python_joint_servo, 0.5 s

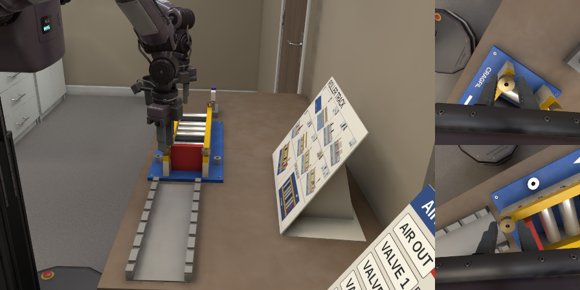R joints 108 13 -130 104 -52 9 -162, 430 -57 94, 0 0 -100, 36 93 0, 32. L joints 85 67 -104 103 -72 -6 65, 432 340 82, 0 0 -100, 87 49 0, 32. Torso joints 832. Base. Camera 565 -1103 573, 0 91 -42, 100 1 3
right.servo_j([1.883, 0.230, -2.269, 1.809, -0.902, 0.158, -2.821])
right.gripper.move(0.032)
left.servo_j([1.492, 1.166, -1.820, 1.799, -1.265, -0.104, 1.136])
left.gripper.move(0.032)
torso.move(0.832)
base.move(0.000, 0.000, 0.000)

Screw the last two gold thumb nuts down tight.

right.servo_j([1.888, 0.232, -2.266, 1.812, -0.905, 0.161, -2.818])
left.servo_j([1.434, 1.178, -1.741, 1.799, -1.290, -0.115, 2.159])
torso.move(0.830)
